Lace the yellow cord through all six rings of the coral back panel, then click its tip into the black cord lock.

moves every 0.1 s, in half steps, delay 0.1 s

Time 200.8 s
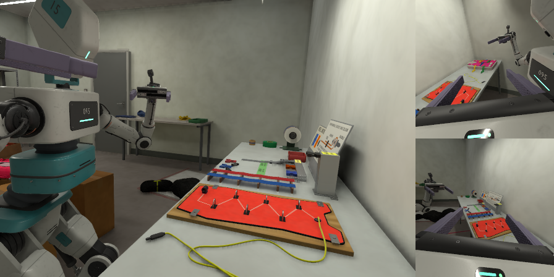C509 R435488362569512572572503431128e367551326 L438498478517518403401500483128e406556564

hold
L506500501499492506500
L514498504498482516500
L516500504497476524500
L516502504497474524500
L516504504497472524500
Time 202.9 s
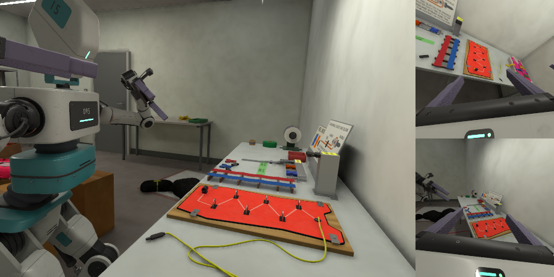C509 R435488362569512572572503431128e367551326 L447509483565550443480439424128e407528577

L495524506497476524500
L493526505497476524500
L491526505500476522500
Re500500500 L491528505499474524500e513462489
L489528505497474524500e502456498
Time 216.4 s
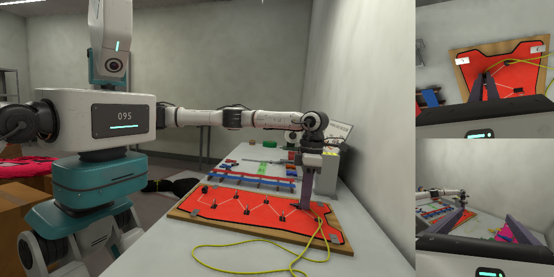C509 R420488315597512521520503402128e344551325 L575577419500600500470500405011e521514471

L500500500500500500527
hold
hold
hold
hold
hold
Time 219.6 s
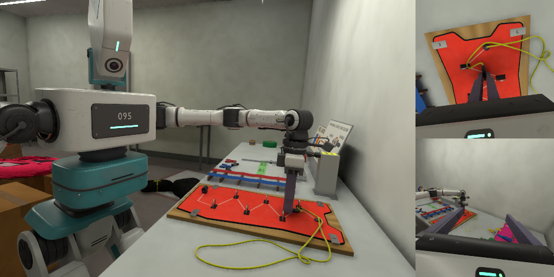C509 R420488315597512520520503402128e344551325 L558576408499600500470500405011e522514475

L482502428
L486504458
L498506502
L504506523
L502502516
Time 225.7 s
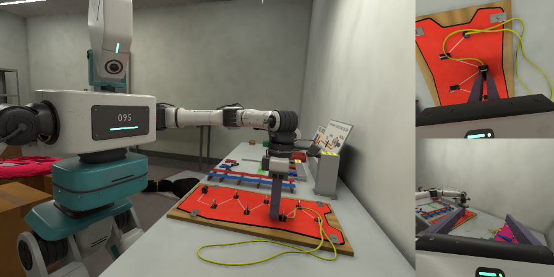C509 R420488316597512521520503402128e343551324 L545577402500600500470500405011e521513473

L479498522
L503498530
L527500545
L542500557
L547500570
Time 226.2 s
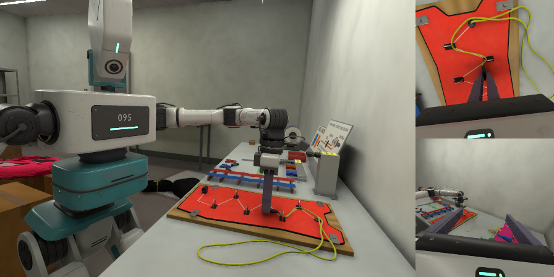C509 R420488315597512521520503402128e343551324 L543576409500600500470500405011e522513482

L544500577
L532502574
L520504560
L502504522
L489506487
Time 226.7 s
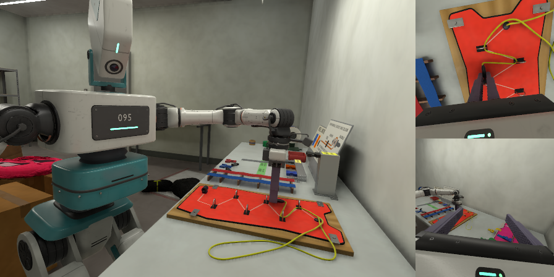C509 R420488316597512521520503402128e343551324 L553577428500600499470499405011e521514497

L490504479
hold
hold
hold
L500500500500500500516
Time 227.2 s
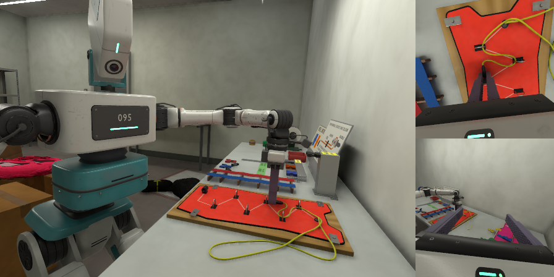C509 R420488316597512521520503402128e343551324 L551577426500600500470500405011e522514495

hold
hold
hold
L502500498
L515500496
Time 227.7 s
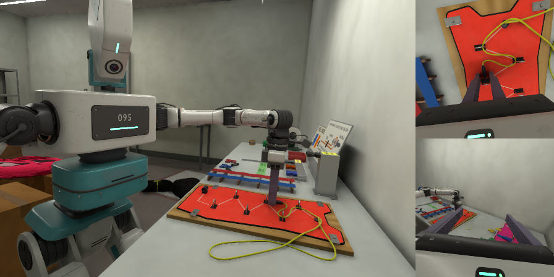C509 R420488316597512521520503402128e343551324 L551577426500600500470500405027e522514495

L529500491
L533500490
L529500491
L517500494
hold
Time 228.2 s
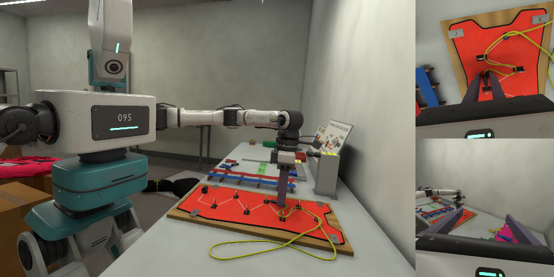C509 R420488316597512520520503402128e343551324 L558577424500600500470500405027e522514490

hold
hold
L502500500500500500473
hold
hold
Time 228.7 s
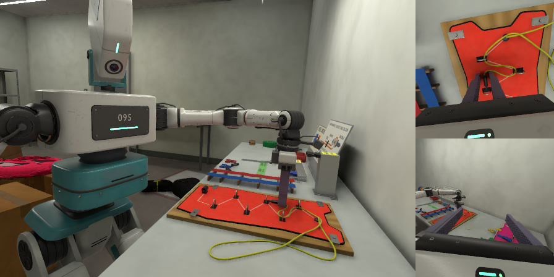C509 R420488316597512521520503402128e343551324 L559577424500600500470500405027e522514489

L498500500
hold
hold
L492500503
L477500510
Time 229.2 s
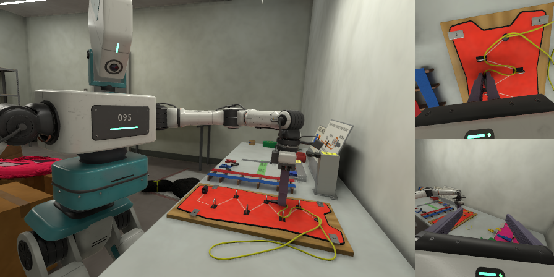C509 R420488315597512521520503402128e343551324 L558577424500600500470500405011e522514489

L466500512
L465498510
L475498507
L490500503
hold
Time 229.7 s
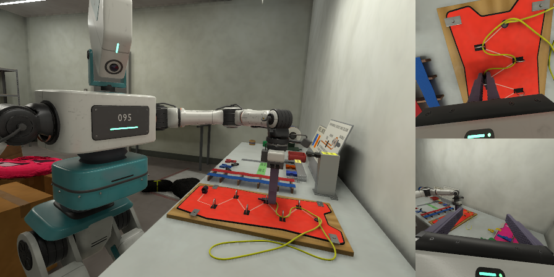C509 R420488316597512521520503402128e343551324 L551577426500600500470500405011e522514495

hold
hold
L500500500500500500527
hold
hold
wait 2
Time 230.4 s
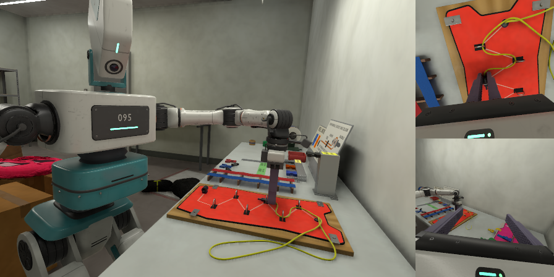C509 R420488316597512521520503402128e343551324 L551577426500600500470500405025e522514495

hold
L492500503
L477500508
L469500511
L467500510
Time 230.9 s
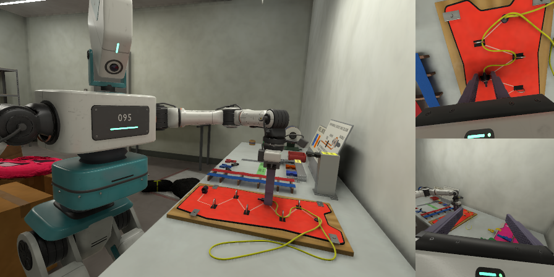C509 R420488316597512521520503402128e343551324 L548577427500600500470500405038e521514497

L475500507
hold
hold
hold
L500500500500500500462
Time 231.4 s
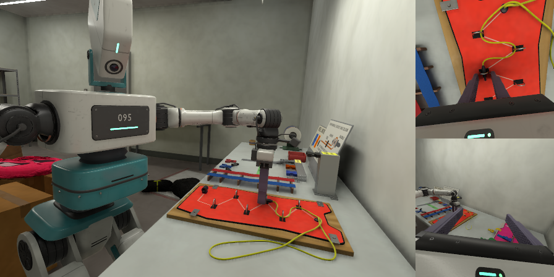C509 R420488316597512521520503402128e343551324 L544577428500600500470500405038e521514500

hold
hold
hold
hold
hold
L492498501
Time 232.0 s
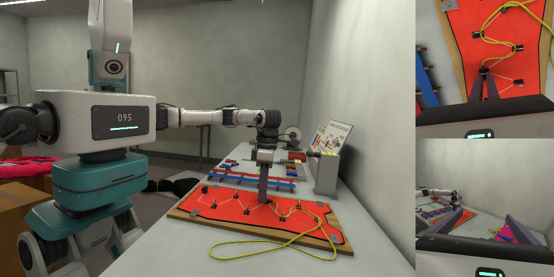C509 R420488316597512521520503402128e343551324 L543577428500600500470500405011e521514500

L479496506e496490514
L469496511
L463496510
L468496500
L478498483
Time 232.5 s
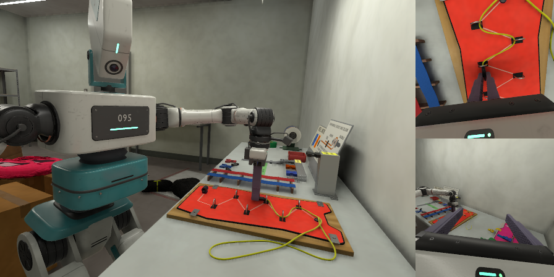C509 R420488316597512521520503402128e343551324 L537577430500600500470500405011e520513503

L490500461
L501500438
L503500420
L496500411
L487500416
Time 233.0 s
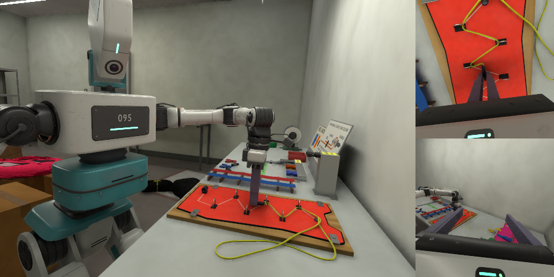C509 R420488316597512520520503402128e343551324 L535576418499600500470500405011e522513491

L482502428
L486504458
L496506502
L501506524
hold
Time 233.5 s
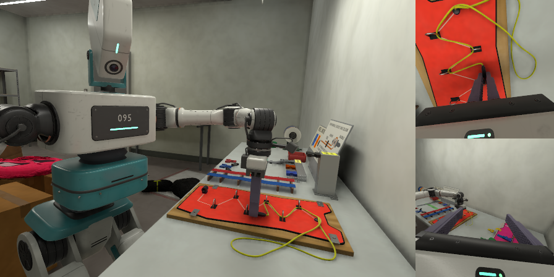C509 R420488315597512520520503402128e343551324 L532577404500600500470500405011e522513478

hold
hold
L500500502500500500516
hold
hold
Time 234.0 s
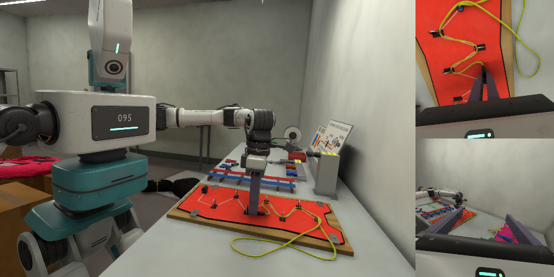C509 R420488316597512521520503402128e343551324 L532577406500600500470500405011e522513480

hold
hold
hold
L508500497
L525500493
